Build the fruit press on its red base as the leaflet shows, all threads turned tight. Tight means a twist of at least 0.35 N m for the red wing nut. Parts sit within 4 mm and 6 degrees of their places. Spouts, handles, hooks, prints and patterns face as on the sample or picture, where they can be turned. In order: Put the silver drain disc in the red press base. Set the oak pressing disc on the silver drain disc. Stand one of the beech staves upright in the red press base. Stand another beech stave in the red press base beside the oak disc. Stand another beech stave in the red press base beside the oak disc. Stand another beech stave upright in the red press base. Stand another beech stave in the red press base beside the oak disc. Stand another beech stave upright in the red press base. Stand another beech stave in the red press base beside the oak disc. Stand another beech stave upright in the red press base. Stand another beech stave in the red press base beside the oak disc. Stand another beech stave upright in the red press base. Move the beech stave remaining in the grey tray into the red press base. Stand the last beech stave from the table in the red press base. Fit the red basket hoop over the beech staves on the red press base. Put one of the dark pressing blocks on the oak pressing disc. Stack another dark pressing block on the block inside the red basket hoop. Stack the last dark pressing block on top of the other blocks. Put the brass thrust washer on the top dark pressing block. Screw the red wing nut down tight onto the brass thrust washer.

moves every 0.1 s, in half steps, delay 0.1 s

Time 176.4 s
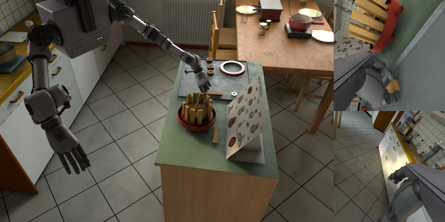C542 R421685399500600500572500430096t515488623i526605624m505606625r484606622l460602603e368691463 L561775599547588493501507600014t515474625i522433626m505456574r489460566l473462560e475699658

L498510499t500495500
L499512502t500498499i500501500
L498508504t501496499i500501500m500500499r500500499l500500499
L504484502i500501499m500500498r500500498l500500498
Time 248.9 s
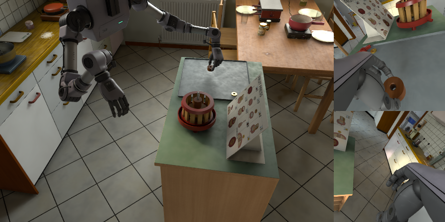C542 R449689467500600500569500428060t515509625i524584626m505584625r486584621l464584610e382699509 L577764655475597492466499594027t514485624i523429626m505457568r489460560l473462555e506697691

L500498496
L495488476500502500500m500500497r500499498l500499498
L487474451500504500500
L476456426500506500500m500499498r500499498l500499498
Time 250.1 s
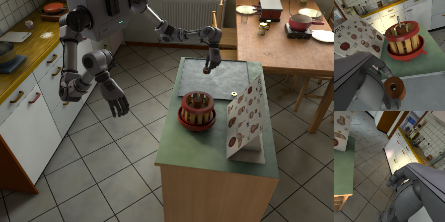C542 R449689467500600500569500427060t515509625i524584626m505584625r486584621l464584610e382699509 L563739609475597497480498598028t514485624i523430626m505456563r488458556l472460551e502707673

L467454386502508501500
L468458384500510500500
L467460386500510500500
L468460384500510500500
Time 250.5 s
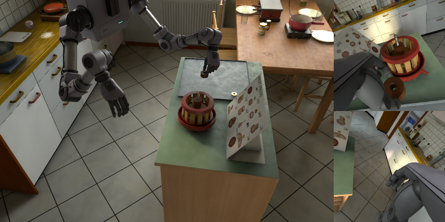C542 R449689467500600500569500428060t515509625i524584626m505584625r486584621l464584610e382699509 L556730585474597499487497599028t514485624i523430626m505456563r488458556l472460551e501708648

L468462384500510500500
L469466387501510498500
L470468385501510498500
L470474385500508500500
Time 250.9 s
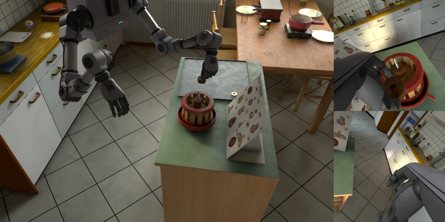C542 R449689467500600500569500428060t515509625i524584626m505584625r486584621l464584610e382699509 L549722560474597502494497600028t514485624i523430626m505456563r488458556l472460551e497702624

L470480389500508500500
L475496416501508498500t504485498m500499499r500499500l500499500
L483508441
L491510472500502500500
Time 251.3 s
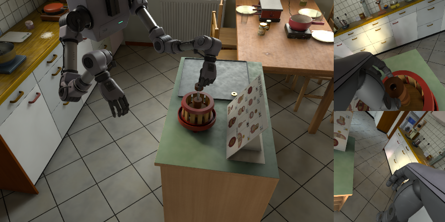C542 R449689467500600500569500428060t515509625i524584626m505584625r486584621l464584610e382699509 L544719540475597504500496600028t515485624i523430626m505455563r488457556l472460551e495690607

L498504492
hold
hold
L500500500498500499500
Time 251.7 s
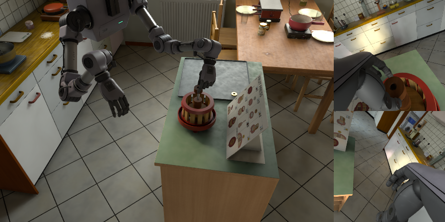C542 R449689467500600500569500428060t515509625i524584626m505584625r486584621l464584610e382699509 L543720537474597504501496600028t516485624i523430626m505455562r488457556l472460551e494688605

L502502501496500500500t501484498
L502504501493500500500
L502508501
L501510498
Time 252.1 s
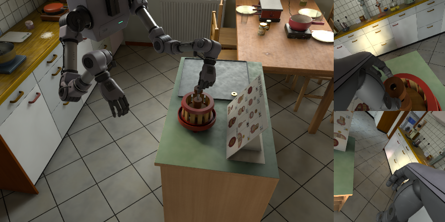C542 R449689467500600500569500428060t515509625i524584626m505584625r486584621l464584610e382699509 L543721537475597501501499600028t515485624i523430626m505455562r488457556l472460551e494690606

L501510498
L502510501
L502510501
L500510500
